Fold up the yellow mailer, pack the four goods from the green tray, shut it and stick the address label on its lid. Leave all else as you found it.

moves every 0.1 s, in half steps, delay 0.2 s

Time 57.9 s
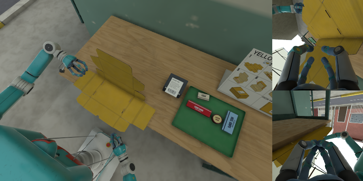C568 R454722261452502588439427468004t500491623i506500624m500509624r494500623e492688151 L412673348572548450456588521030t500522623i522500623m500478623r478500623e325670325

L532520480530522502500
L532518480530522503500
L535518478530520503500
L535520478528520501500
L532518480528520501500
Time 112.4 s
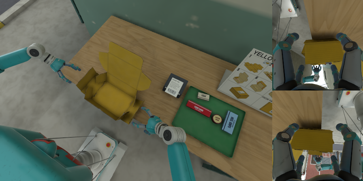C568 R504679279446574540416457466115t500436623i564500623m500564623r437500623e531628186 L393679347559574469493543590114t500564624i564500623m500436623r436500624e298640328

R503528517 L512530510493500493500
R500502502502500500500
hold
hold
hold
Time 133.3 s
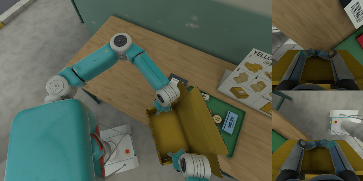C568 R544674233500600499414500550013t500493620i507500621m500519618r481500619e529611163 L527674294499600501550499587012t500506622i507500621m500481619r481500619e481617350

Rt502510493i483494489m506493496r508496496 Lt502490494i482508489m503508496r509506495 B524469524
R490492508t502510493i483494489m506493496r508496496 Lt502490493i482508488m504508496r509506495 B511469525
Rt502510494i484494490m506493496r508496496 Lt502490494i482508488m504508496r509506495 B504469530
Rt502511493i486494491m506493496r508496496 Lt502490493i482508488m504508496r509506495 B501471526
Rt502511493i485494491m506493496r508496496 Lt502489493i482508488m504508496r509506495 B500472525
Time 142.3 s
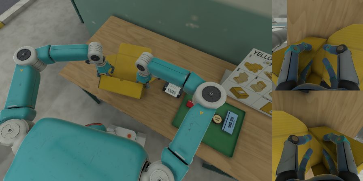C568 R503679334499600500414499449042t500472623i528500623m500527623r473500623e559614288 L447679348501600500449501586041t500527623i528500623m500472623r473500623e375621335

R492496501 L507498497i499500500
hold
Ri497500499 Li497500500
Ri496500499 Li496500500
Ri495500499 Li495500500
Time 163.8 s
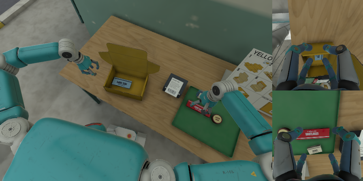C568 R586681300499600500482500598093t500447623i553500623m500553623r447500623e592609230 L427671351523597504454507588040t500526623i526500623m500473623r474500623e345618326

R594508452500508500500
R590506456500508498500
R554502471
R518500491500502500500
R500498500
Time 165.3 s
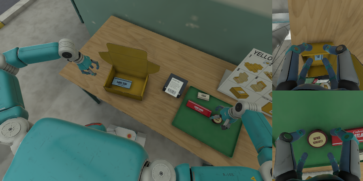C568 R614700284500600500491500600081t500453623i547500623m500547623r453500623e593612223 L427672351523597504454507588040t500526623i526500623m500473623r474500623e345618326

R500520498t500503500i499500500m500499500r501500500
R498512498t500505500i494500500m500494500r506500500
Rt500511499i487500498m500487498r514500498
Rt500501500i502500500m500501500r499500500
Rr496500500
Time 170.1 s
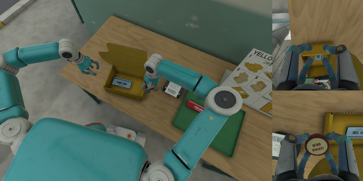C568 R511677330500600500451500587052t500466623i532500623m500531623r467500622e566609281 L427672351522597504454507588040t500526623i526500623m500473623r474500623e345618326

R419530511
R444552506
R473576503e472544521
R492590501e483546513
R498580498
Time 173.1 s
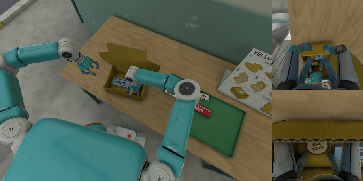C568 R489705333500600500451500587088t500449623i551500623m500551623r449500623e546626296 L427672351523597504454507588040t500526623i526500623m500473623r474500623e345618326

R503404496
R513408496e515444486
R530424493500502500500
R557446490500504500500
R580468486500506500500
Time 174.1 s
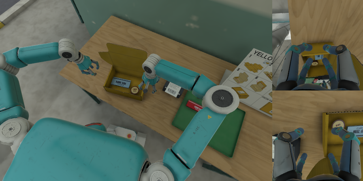C568 R515677329500600500456500590088t500449623i551500623m500551623r449500623e565610282 L427672351523597504454507588040t500526623i526500623m500473623r474500623e345618326

R598496473500508498500
R597502469500506498500
R594506466500506500500
R592510464500506500500
R592512462500506500500
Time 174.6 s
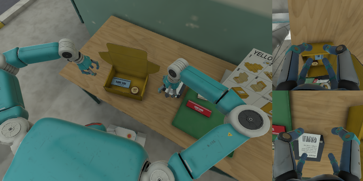C568 R542677322500600500462500593088t500449623i551500623m500551623r449500623e580608265 L427672351523597504454507588040t500526623i526500623m500473623r474500623e345618326

R595512461500508500500e528500434
R595512461500508498500e522494437
R592510462500506498500
R592510462500506500500
R594512462500508500500
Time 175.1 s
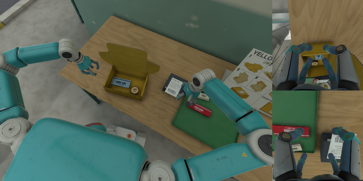C568 R567681312500600500468500595088t500449623i551500623m500551623r449500623e589609247 L427672351523597504454507588040t500526623i526500623m500473623r474500623e345618326

R593512460500508500500
R571508468
R533502486
R507498497
hold
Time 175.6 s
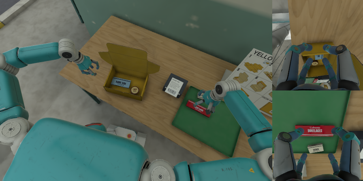C568 R590684303499600500473500596088t500449623i551500623m500551623r449500623e592610233 L427671351523597505454507588040t500526623i526500623m500473623r474500623e345618326

hold
R503530494500502500500
R506564491500504500500
R503574492
R501566496
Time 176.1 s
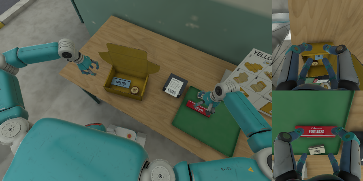C568 R590689302500600500474500597088t500449623i551500623m500551623r449500623e592611233 L427671351523597505454507588040t500526623i526500623m500473623r474500623e345618326

R498550498e499512514
R500532498
R500522500
R500520498
R500512498
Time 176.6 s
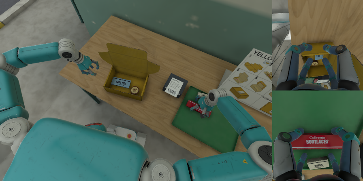C568 R590703301500600500475500597088t500449623i551500623m500551623r449500623e593616237 L427672351523597504454507588040t500526623i526500623m500473623r474500623e345618326

hold
hold
Rt500504500i495500500m500494500r506500500
hold
Rt500504500
R498500498t500503500i495500500m500495500r506500500
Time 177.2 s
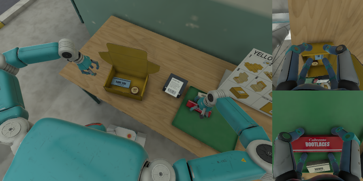C568 R591706301500600500475500597085t500451623i550500623m500549623r450500623e593617238 L427671351523597505454507588040t500526623i526500623m500473623r474500623e345618326

Rt500503500i495500500m500495500r506500500
Rt500504500i495500500m500495500
Rt500505500i495500500m500495500r505500500
Rt500505500i495500500m500495500r505500500
Rt500505500i495500500m500495500r505500500
Rt500505500i495500500m500495500r505500500
Rt500505500i495500500m500500501r505500500
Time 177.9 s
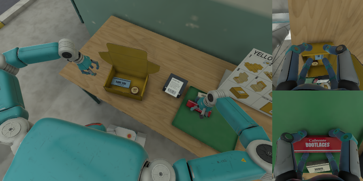C568 R590706301500600500475500597069t500458623i543500623m500540623r457500623e593617238 L427671351523597504454507588040t500526623i526500623m500473623r474500623e345618326

Rt500500501i501500500m500501500
Rt500502500i496500500m500496499
Rt500508498i488500498m500487497r511500498
Rt500514497i479500496m500479495r518500496
Rt500515496i478500495m500479494r520500495
R498492500
R498476500
R491450502
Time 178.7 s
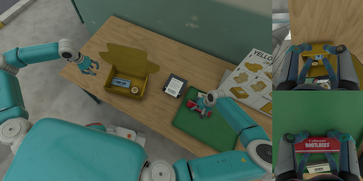C568 R590706301500600500475500597060t500462623i539500623m500535623r463500622e593617238 L427671351523597504454507588040t500526623i526500623m500473623r474500623e345618326

R480426507500498500500
R468414510500496500500
R456416516500494500500
R443430522500492500500
R428450527500490500500
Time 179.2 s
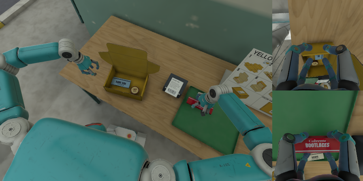C568 R586692303500600500473500596060t500462623i539500623m500535623r463500622e592612236 L427671351523597504454507588040t500526623i526500623m500473623r474500623e345618326

R417466533500490500500e488488545
R408478538500490500500e483492558
R404484537500488500500e477494567
R404486537500488500500
R403486539500488500500
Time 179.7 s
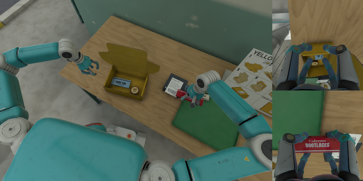C568 R566679312500600500465500594060t500462623i539500623m500535623r463500622e589609245 L427671351523597505454507588040t500526623i526500623m500473623r474500623e345618326

R403486539500488500500
R404486537500490502500
R404488537500490502500
R402492537e446498571
R400496534500496500500e441496568
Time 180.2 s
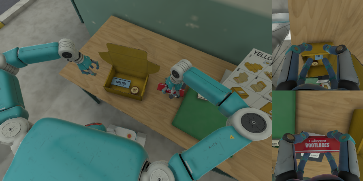C568 R540676323500600500455500589060t500462623i539500623m500535623r463500622e580609264 L427672351523597504454507588040t500526623i526500623m500473623r474500623e345618326

R400498532
R403502531
R402502533
R400502532
R401502531e418508550
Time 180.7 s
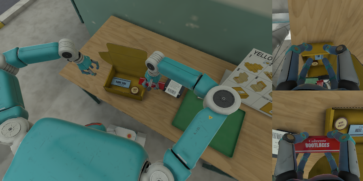C568 R513676333500600499452501588060t500462623i539500623m500535623r463500622e564609283 L427672351523597504454507588040t500526623i526500623m500473623r474500623e345618326

R401502531e413502543
R400502532
R400502532
R411512528
R429530521
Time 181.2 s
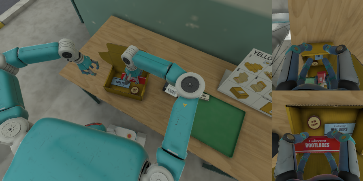C568 R486678342500600499452501588060t500462623i539500623m500535623r463500622e540612296 L427672351522597505454507588040t500526623i526500623m500473623r474500623e345618326

R455554514
R479576506
R494580501e487546504
R500566498e491534502
R500546498
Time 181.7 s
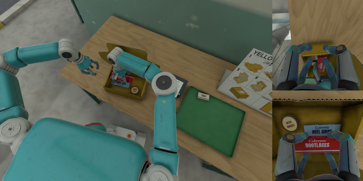C568 R469690348500600500452500588060t500462623i539500623m500535623r463500622e522622301 L427672351523597504454507588040t500526623i526500623m500473623r474500623e345618326

R500532498
R500518498
R500506500
hold
hold
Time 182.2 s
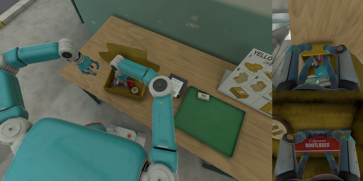C568 R469702348500600500452500588060t500462623i539500623m500535623r463500622e521628301 L427671351523597504454507588040t500526623i526500623m500473623r474500623e345618326

Rm501480494r518501495
Rt500506499i490500498m501490498r509500498
Rt500501500i499500500m500499500r500500501
Rt500499500i501500500m500501500r499500500
Rt500498500i502500500m500502500r498500500
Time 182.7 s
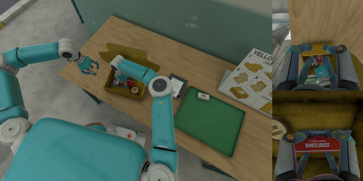C568 R469703348500600500452500588060t500462623i539500623m500536623r463500622e521629301 L427672351523597504454507588040t500526623i526500623m500473623r474500623e345618326

Rt500497500i503500500m500503500r497500500
Rt500492500i508500500m500510500r492500500
Rt500485500i514500500m500517500r484500500
Rt500488500i512500500m500514500r487500500
Rt500494500i506500500m500508500r492500500
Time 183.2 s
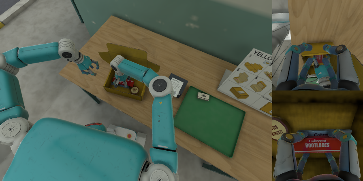C568 R469703348500600500452500588069t500458623i543500623m500540623r459500623e521629301 L427672351523597504454507588040t500526623i526500623m500473623r474500623e345618326

Ri501500500m500502500r498500500
hold
R498496498
hold
hold
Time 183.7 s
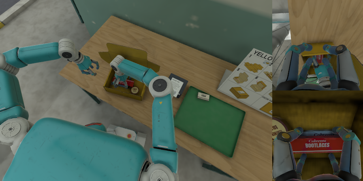C568 R469703348500600500452500588093t500447623i553500623m500553623r447500623e521629301 L427672351523597504454507588040t500526623i526500623m500473623r474500623e345618326

R500476498
R500440498
R502414498
R507406495500498500500
R525418488500496500500e530448493 Le500500500
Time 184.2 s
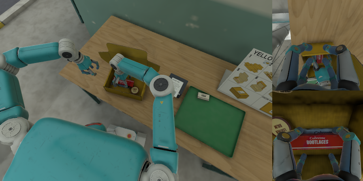C568 R469697348500600500452500588093t500447623i553500623m500553623r447500623e522625301 L427672351523597504454507588040t500526623i526500623m500473623r474500623e345618326

R550442481500494500500e555456488
R574466473500490500500e577470482
R589482468500486500500
R596490465500486500500
R598490465500486500500
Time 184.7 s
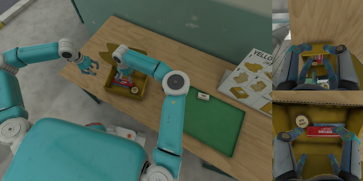C568 R480679345500600501447499585093t500447623i553500623m500553623r447500623e534613298 L427671351523597504454507588040t500526623i526500623m500473623r474500623e345618326

R598490465498486498500
R596490465498488498500e578490451
R596490465500488500500e575486445
R598490465500486500500
R598492465500486500500
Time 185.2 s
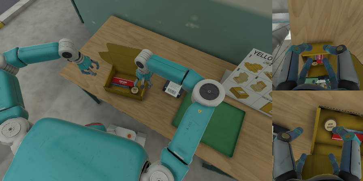C568 R506677335500600500437500577093t500447623i553500623m500553623r447500623e559611287 L427672351523597504454507588040t500526623i526500623m500473623r474500623e345618326

R597494469500484500500
R598498475498484500500
R601500482498484498500e543500445
R602506488500482498500e536498448
R601508492500480500500
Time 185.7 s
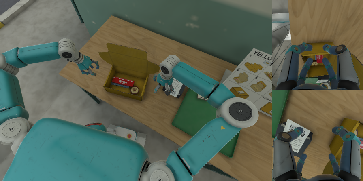C568 R533676327500600500426500568093t500447623i553500623m500553623r447500623e577610270 L427671351523597504454507588040t500526623i526500623m500473623r474500623e345618326

R601510492500480500500
R603510493500480500500
R603512493500480498500
R603510493500480498500
R601510494502480498500
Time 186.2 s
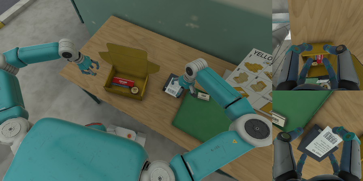C568 R561679324499600500415500553093t500447623i553500623m500553623r447500623e585612257 L427672351523597504454507588040t500526623i526500623m500473623r474500623e345618326

R601510494502480500500e509508485
R603510493500480500500e506510491
R603510493500480498500e503512496
R578508494500484498500
R537500499
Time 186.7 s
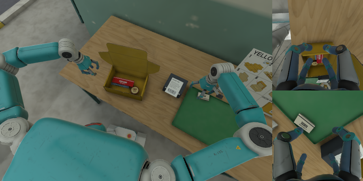C568 R590682323499600500407500536093t500447623i553500623m500553623r447500623e588615252 L427671351523597505454507588040t500526623i526500623m500473623r474500623e345618326

hold
hold
R498498498
hold
R498502498
